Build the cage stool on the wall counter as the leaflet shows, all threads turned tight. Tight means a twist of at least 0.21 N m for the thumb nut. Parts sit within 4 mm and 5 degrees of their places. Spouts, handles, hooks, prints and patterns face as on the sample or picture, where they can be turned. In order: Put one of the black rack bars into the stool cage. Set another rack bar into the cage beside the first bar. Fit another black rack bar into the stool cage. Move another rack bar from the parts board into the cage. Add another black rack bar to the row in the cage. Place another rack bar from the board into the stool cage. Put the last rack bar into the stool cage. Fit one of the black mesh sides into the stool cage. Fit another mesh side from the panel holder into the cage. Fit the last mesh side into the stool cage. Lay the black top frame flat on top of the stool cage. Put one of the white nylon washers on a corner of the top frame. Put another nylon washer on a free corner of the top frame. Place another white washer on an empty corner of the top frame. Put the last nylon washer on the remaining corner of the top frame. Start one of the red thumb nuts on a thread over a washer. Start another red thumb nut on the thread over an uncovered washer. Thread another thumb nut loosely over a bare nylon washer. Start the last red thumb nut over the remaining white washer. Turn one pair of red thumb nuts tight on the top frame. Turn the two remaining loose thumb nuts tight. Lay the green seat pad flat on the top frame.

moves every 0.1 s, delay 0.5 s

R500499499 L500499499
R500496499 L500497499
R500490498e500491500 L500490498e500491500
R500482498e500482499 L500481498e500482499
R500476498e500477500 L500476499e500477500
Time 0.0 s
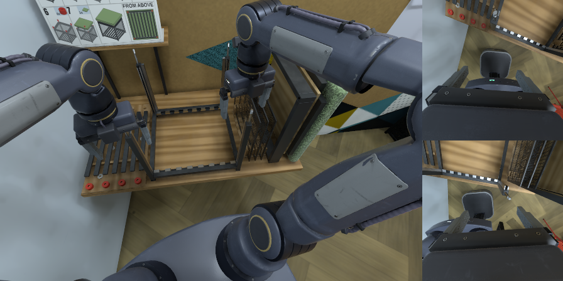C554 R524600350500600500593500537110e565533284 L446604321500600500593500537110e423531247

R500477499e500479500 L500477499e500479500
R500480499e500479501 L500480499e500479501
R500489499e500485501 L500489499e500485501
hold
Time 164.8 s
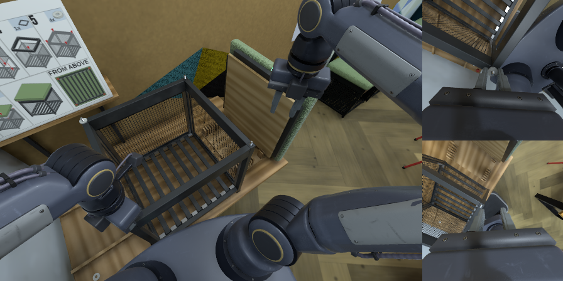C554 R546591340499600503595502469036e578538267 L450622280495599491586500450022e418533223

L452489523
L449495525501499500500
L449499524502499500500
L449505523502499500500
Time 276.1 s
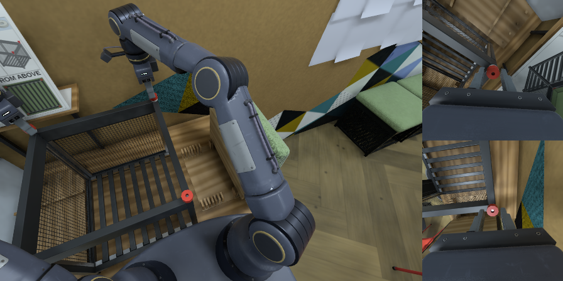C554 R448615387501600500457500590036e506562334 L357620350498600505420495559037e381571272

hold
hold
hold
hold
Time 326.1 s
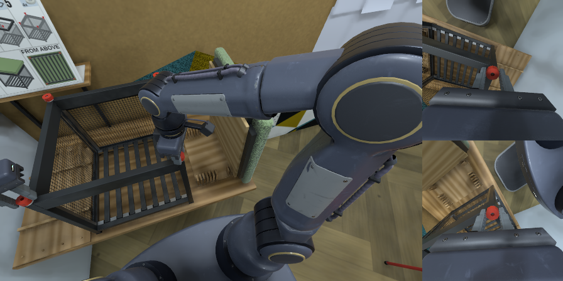C554 R478620324500600500483500401029e539529289 L384621294500600500414500448029e403541221

R501499500501500500506 L500498500500499500506
hold
hold
R501499499
L502499499
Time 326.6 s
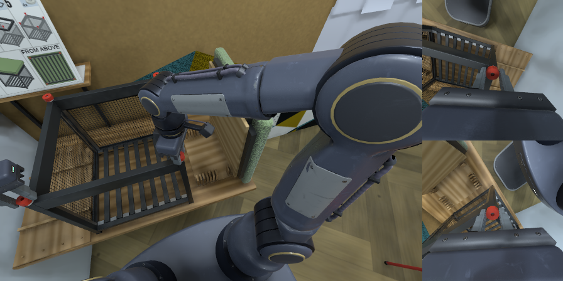C554 R478621324500600500481500402029e539529289 L384621294500600500413500450029e402541221

R501499499500496500500 L502499499501496500500
R501499499500477500500 L502499499500478500500
R502500499500457500500 L501500499500457500500
R502500499500448500500 L502499500500448501500
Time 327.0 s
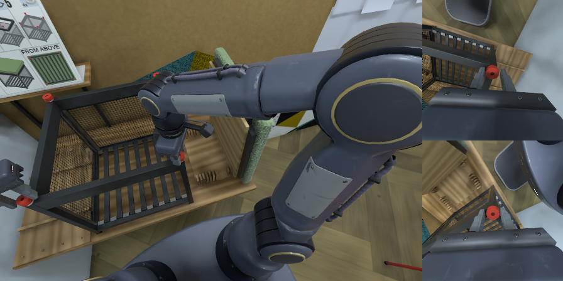C554 R478620325500600500481500402035e539529288 L383621294500600500414500450035e402541221

R501499499500445500500 L502499499500445500500
R501499499500445500500 L501499499500445500500
R501500499500446500500 L500499499500446500500
R501500499500446500500 L501499499500446500500
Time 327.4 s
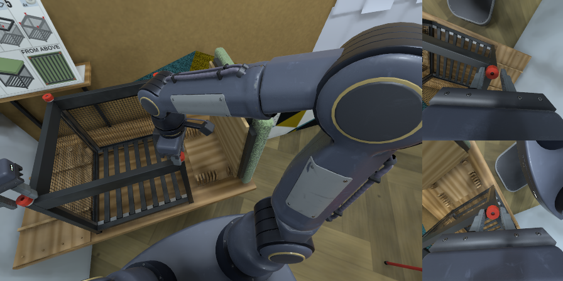C554 R478620325500600500495500400035e540529289 L384621294500600500422500438035e404540222

R501499499500445500500 L502499499500446500500
R502499499500445500500 L502499499500445500500
R501499500500446500500 L501499499500445500500
R501500499500445500500 L501499499500445500500
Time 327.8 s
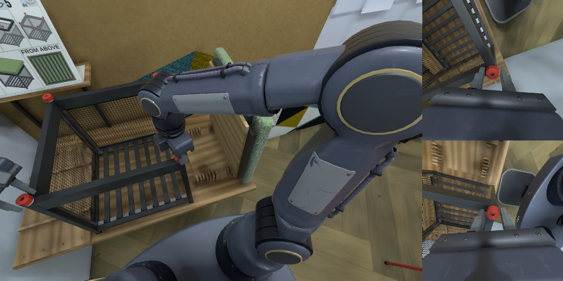C554 R478620324500600500567500426035e541529291 L384621294500600500489500401035e410536225

R501500499500445500500 L501499500500446500500
R501499499500445500500 L501499499500446500500
R501499499500445500500 L501499499500445500500
R501499499500445500500 L501499499500444500500
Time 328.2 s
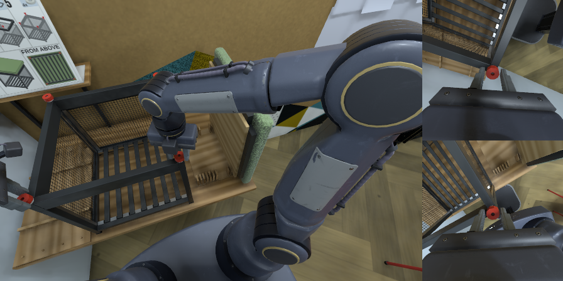C554 R478620324500600500600500497035e543530294 L384621294500600500563500423035e412535226

R501500499500445500500 L501499499500444500500
R501499499501446500500 L501499499500446500500
R501499499501445500500 L501500499500446500500
R501499499500445500500 L501500499500445500500e497501499
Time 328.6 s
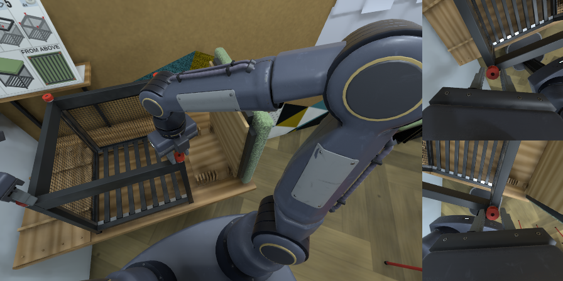C554 R478620325500600500571500570035e544531296 L384621294500600500600500492035e413535226

R501500499500445500500 L501499499500445500500
R501500499500446500500 L501499499500446500500
R501500499500446500500e501501501 L502499500501446500500
R501499499500445500500 L501499499501445500500
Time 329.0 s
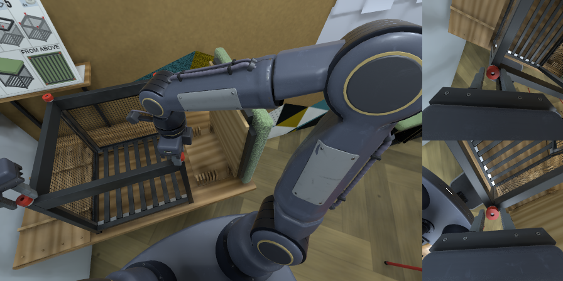C554 R478620325500600500498500600035e545531298 L384620294500600500574500567035e414534227

R501499499500446500500 L501499499500446500500
R501499500500445500500 L501499499500445500500
R501500500500445500500 L501500500500445500500
R501500499500445500500 L501499499500445500500
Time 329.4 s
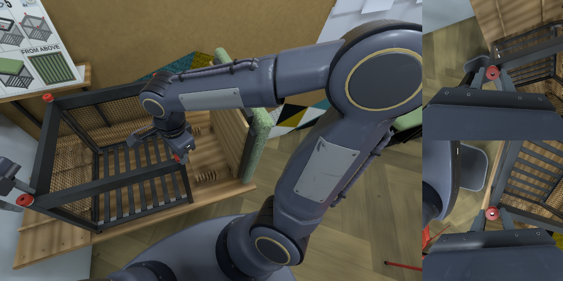C554 R478620324500600500427500568035e546532300 L384621294500600500503500600035e413534227

R501500498500449500500 L501499499500449500500
R501499499500468501500 L501499499500468500500
R501499499500488501500 L501499499500488500500
hold
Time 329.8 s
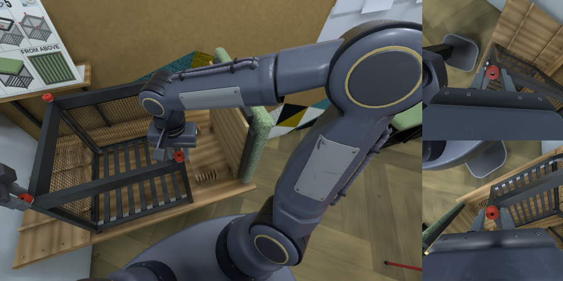C554 R478620325500600500400500494035e547533302 L384620294500600500430500571035e414534227

hold
hold
hold
R501500500500500500489 L501500500500500500489
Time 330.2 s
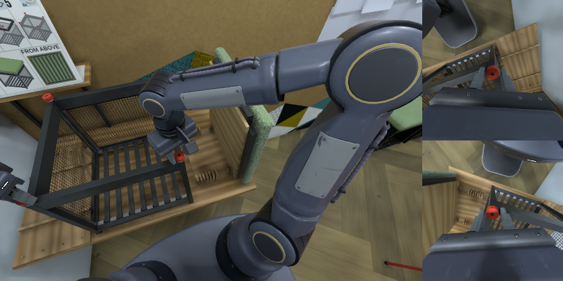C554 R478620324500600500426500432035e548533304 L384620294500600500401500512035e414534227

hold
hold
hold
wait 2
R502499499501512500500 L501499499501512500500
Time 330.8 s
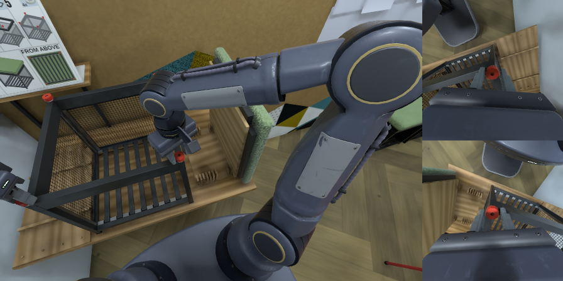C554 R478620324500600500427500431035e548533304 L384620294500600500400500510035e414534227

R502499499501534500500 L501499499501532501495
R501499499500549500500 L501499499500546501500
R501499499500553500500 L500499499500551501500
R501499499500555500500 L500499499500553500500
